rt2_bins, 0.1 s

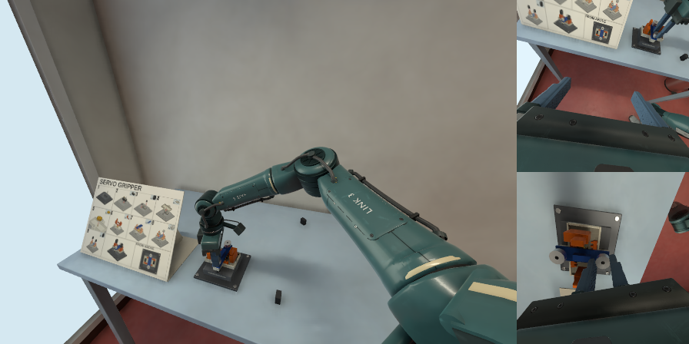R 533 -120 886, 0 0 -100, -90 43 0, 24. L 439 270 981, 51 -52 -69, -71 -71 0, 110. Base. Camera 111 -44 1361, 81 -44 -39, -48 -88 0

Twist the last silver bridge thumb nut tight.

0 128 128 128 128 128 128 164 128 128 128 128 128 128 0 128 128 128
